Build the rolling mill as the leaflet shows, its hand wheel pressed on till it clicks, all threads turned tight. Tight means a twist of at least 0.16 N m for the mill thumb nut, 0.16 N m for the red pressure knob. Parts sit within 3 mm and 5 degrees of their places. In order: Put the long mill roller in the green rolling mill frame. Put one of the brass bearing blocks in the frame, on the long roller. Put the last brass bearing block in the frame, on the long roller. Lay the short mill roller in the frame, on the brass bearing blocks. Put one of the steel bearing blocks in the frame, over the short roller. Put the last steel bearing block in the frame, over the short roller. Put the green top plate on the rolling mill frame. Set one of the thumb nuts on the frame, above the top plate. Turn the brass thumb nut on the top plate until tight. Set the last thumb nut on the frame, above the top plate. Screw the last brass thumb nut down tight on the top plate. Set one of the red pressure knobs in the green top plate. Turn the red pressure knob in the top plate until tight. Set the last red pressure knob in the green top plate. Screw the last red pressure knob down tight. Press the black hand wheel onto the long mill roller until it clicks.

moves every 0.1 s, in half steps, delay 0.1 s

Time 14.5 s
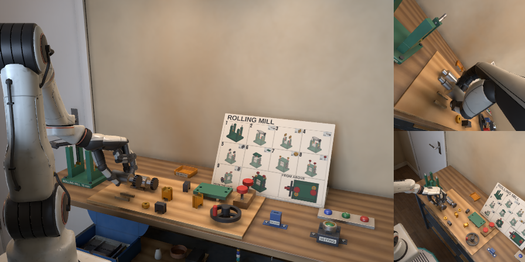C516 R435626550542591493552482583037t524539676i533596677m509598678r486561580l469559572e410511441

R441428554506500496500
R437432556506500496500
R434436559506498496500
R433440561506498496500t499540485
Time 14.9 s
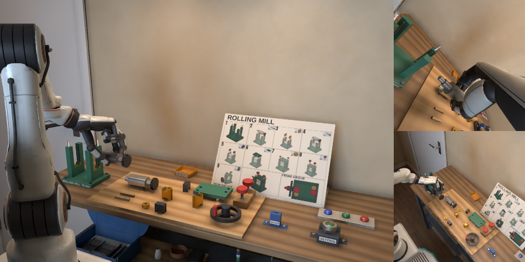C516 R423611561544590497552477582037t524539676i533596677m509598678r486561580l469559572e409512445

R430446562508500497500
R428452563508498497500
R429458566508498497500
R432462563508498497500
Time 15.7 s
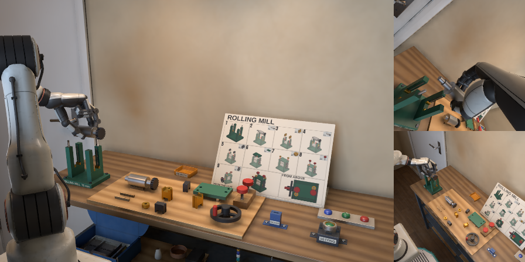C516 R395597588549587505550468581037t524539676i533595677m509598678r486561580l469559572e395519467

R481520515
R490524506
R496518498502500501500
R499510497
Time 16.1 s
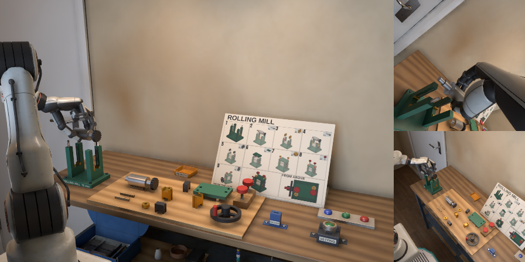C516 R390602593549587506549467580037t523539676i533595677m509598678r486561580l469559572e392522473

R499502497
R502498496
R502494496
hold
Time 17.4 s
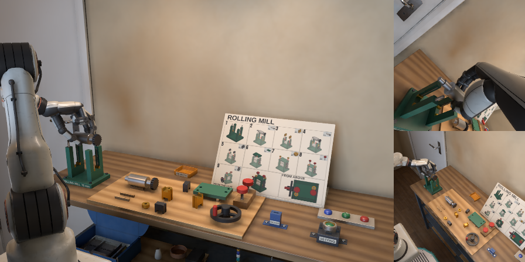C516 R390605593549587506549466580037t523539676i533595677m509598678r486561580l469559572e391522473

hold
hold
R497496496499498493500
R497500496495498487500t498540485
R497508496495498487500
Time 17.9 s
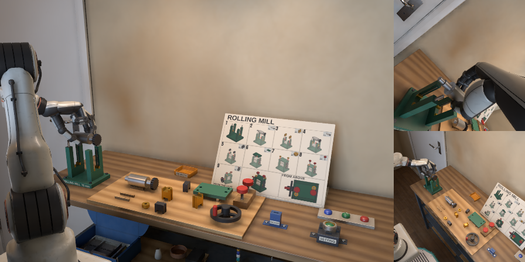C516 R390605593551586506548466581037t523539676i533595677m509598678r486561580l469559572e391523474

R497510496495498491500
R500510496
R499506497
R500504496
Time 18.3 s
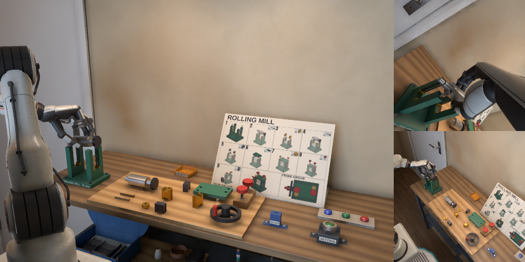C516 R389609593557582504545465582037t522539676i533595677m509598678r486561580l469559572e389525476

R499502497
R496498498
R494496499
R496496498503500504500
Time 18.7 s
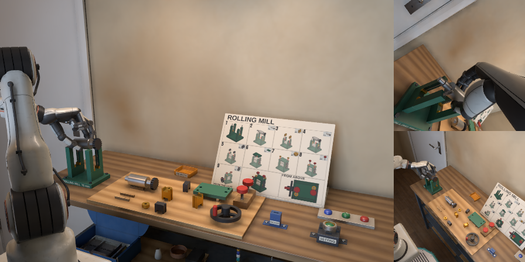C516 R389611593557582504545466582037t522539676i533595677m509598678r486561580l469559572e388525477

R502496496506500510500
R504496495507500512500
R503498495504500511500
hold
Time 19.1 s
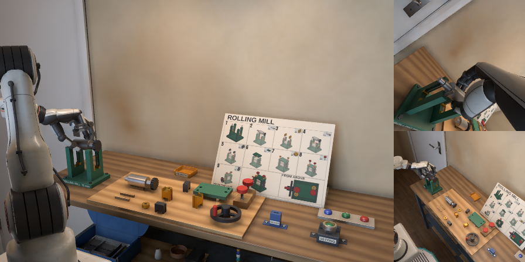C516 R389612593552585506547465581037t522539676i533595677m509599678r486561580l469559572e389524476

R500492496501500503500
hold
hold
R499498497503502504500
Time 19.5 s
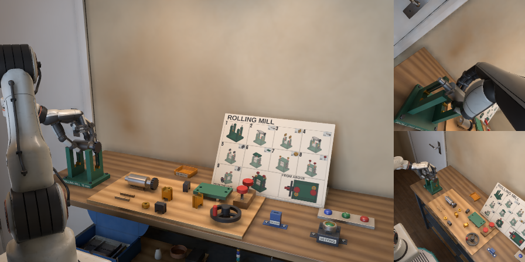C516 R389613593549587507548466581037t522539676i533595677m509599678r486561580l469559572e390524475

R499508497505504504500
R499522497
R497534496
R499542497
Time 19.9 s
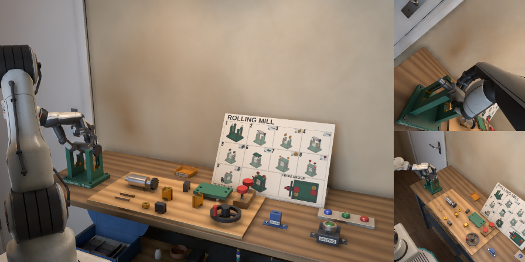C516 R389616593548588507550466580037t521539676i533595677m509599678r486561580l469559572e390524476

R499546497
R499542497
R499534497
R499522497
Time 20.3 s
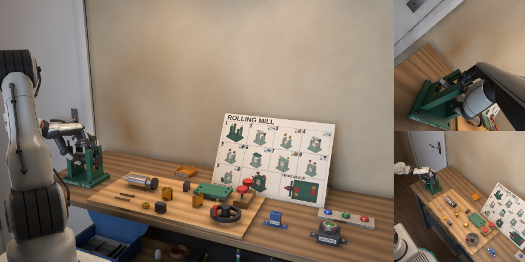C516 R389628593548588507550466580037t521539676i533595677m509599678r486561580l469559572e387527480

R499514497
R497510496
R499516497t499530490i499488497m500483494
R499512497496498498500t500511497i500496499m500494498
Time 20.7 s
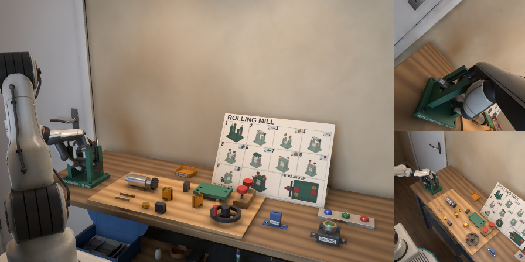C516 R389632593547588508551465579037t521539676i533595677m509599678r486561580l469559572e387529482

Rt500499500i500501500m500501500
Rt500499500i500501500
Rt501499500i500502500m500503500
Rt501499500i501502500m500503500
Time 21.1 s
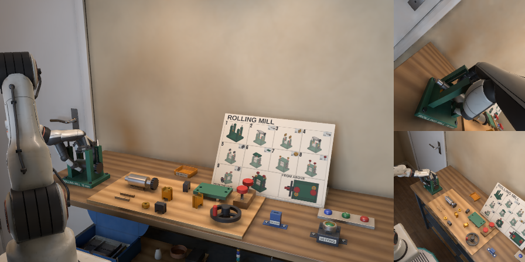C516 R389633593546588509551466579041t520536676i532597677m509600678r486561580l469559572e387529482

Rt501494500i501506500m500505500r500499502l500499502
Rt501493500i501508500m500503500r500500505l500499505
Ri502509501m500501500r500499506l501498506
Rt500498500i502507501m500499500r500495506l502497511
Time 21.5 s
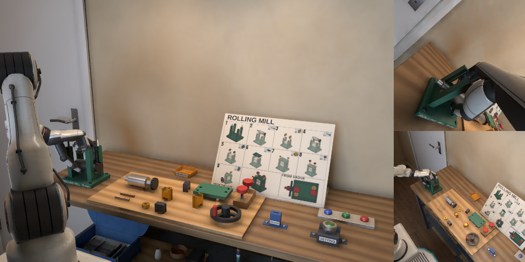C516 R389633593546588509551466579050t521531676i532602677m509604678r486561582l468558574e387529482

Ri502505501r500496506l502498510
Rr500500504l501500509
Ri502502500r500501505l501500509
Ri502501500r500500503
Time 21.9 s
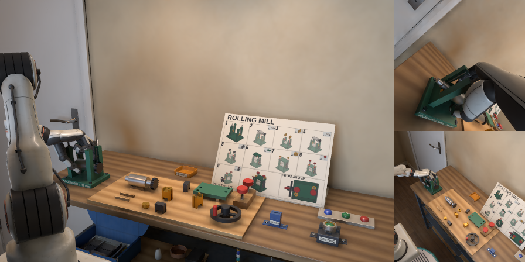C516 R389632593547588508552466578055t521529676i533609678m509603678r486557590l470555584e386529482

Ri502500500l500500506
R503510499t500501501i501498500m500497500r500499501l499501501
R503496499t500503501i501492500m500495500l499501498
R503478499t500504500i500488500m500495500l499501497
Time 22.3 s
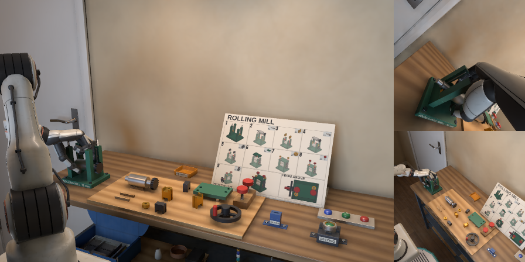C516 R389632593547588507552465578055t521529676i533609678m509603678r486557594l471554588e386529483

R501446498t500505500i500489500m500495500
R500424496t500505500i500494500
R503414495i500497500
R507412495t499500500
